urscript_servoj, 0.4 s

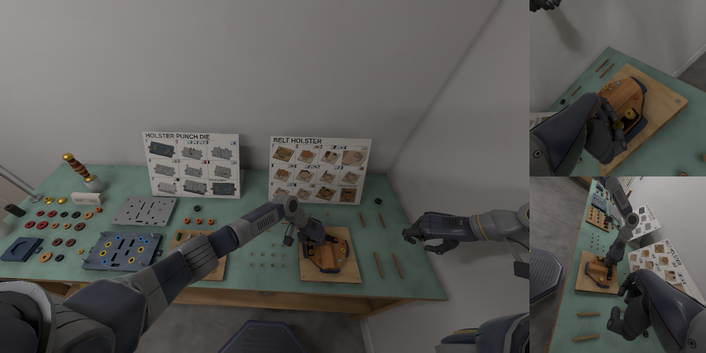R joints 95 55 -71 88 90 -96 -74, 358 -413 230, 0 0 -100, 44 90 0, 11, tips 18 29 106, 18 65 108, 7 44 74, -10 40 66, -22 39 60. L joints -14 42 -48 44 65 -57 -68, 434 -154 36, 0 0 -100, 16 99 0, 6, tips 18 -32 107, 18 -61 108, 6 -45 63, -10 -43 56, -22 -42 51. Torso joints 730. Base. Head 3 48. Camera 112 1 770, 67 4 -74, 5 -100 0
servoj([1.6580, 0.9600, -1.2433, 1.5444, 1.5680, -1.6807, -1.2979]) # right
rq_move(226) # right
set_thumb([0.018, 0.029, 0.106]) # right
set_index([0.018, 0.065, 0.108]) # right
set_middle([0.007, 0.044, 0.074]) # right
set_ring([-0.010, 0.040, 0.066]) # right
set_little([-0.022, 0.039, 0.060]) # right
servoj([-0.2507, 0.7266, -0.8333, 0.7596, 1.1427, -1.0029, -1.1830]) # left
rq_move(240) # left
set_thumb([0.018, -0.032, 0.107]) # left
set_index([0.018, -0.061, 0.108]) # left
set_middle([0.006, -0.045, 0.063]) # left
set_ring([-0.010, -0.043, 0.056]) # left
set_little([-0.022, -0.042, 0.051]) # left
set_torso([0.730])
set_base([0.000, 0.000, 0.0000])
set_head([0.0519, 0.8375])

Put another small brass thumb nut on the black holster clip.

rq_move(225) # right
set_ring([-0.010, 0.040, 0.065]) # right
set_little([-0.021, 0.039, 0.060]) # right
servoj([-0.2418, 0.7292, -0.8360, 0.7804, 1.1355, -1.0164, -1.1669]) # left
rq_move(223) # left
set_thumb([0.018, -0.027, 0.107]) # left
set_index([0.018, -0.064, 0.108]) # left
set_middle([0.006, -0.044, 0.063]) # left
set_ring([-0.011, -0.042, 0.056]) # left
set_little([-0.022, -0.042, 0.050]) # left
set_base([0.000, 0.000, -0.0002])
set_head([0.0541, 0.8379])
